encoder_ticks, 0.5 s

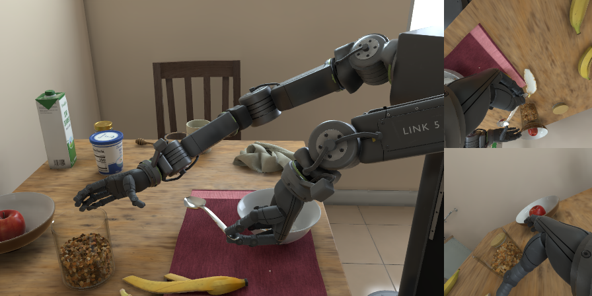R joints 38 55 -45 67 -165 2 -48, 686 -426 102, 74 62 -26, 64 -77 0, 81, tips 11 -31 89, 18 110 90, 4 110 91, -11 105 92, -27 102 74. L joints 105 9 -117 81 86 -34 -134, 632 -99 180, 76 -60 -24, 25 -6 97, 0, tips 13 -35 104, 20 -42 105, 5 -45 105, -9 -36 47, -18 -35 43. Torso joints 636. Camera 970 274 539, -60 -70 -40, -75 66 -2
2481,2678,1536,2816,170,2065,1499,81,11,-31,89,18,110,90,4,110,91,-11,105,92,-27,102,74,3244,2148,720,2968,3028,1665,520,0,13,-35,104,20,-42,105,5,-45,105,-9,-36,47,-18,-35,43,636

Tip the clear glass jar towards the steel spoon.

2481,2678,1535,2816,170,2066,1499,80,11,-31,89,18,110,90,4,111,91,-11,111,88,-26,105,70,3244,2148,720,2968,3028,1665,520,0,21,-70,81,13,-19,90,3,-25,91,-9,-36,46,-18,-35,43,636
